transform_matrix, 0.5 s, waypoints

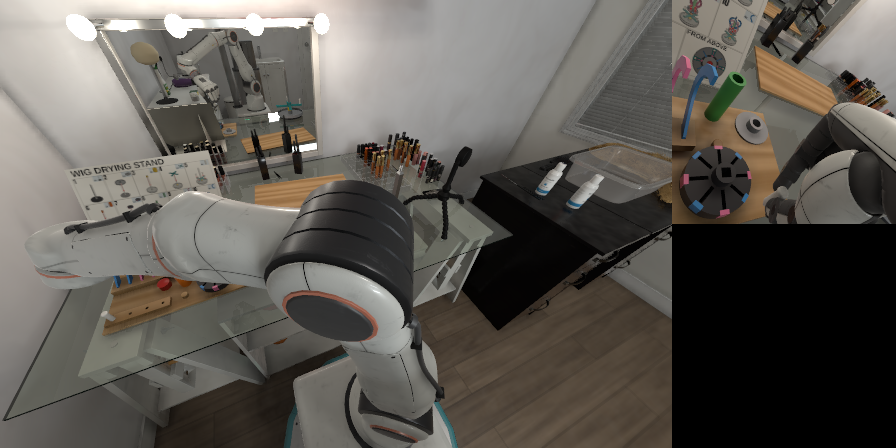R 468 323 126, 2 -11 -99, 81 -58 8, 0, tips 21 53 176, 23 81 178, 9 63 90, -14 61 80, -31 59 72. Base. Camera 18 130 632, 68 -25 -69, -34 -94 0
matrix: 0.581 0.814 0.018 0.468 0.810 -0.576 -0.108 0.323 -0.078 0.078 -0.994 0.126; gripper: 0.000; thumb: 0.021 0.053 0.176; index: 0.023 0.081 0.178; middle: 0.009 0.063 0.090; ring: -0.014 0.061 0.080; little: -0.031 0.059 0.072
base: 0.000 0.000 0.000

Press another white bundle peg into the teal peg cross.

matrix: 0.750 0.661 -0.010 0.463 0.655 -0.746 -0.121 0.138 -0.088 0.084 -0.993 0.142; thumb: 0.022 0.063 0.173; index: 0.024 0.071 0.174
base: 0.000 0.000 -0.001
